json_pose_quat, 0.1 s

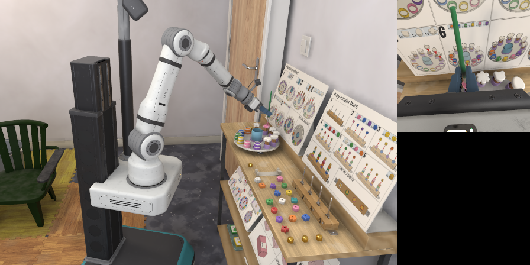R 553 407 140, 78 24 -57, 30 -95 0, 8. Base. Camera 473 -1038 655, -16 90 -41, 98 18 2
{"arm": {"position": [0.553, 0.407, 0.140], "rotation": [0.069, -0.876, -0.136, -0.458], "gripper": 0.008}, "base": [0.000, 0.000, 0.000]}

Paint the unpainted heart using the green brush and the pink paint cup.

{"arm": {"position": [0.550, 0.401, 0.139], "rotation": [0.070, -0.876, -0.135, -0.458], "gripper": 0.000}}
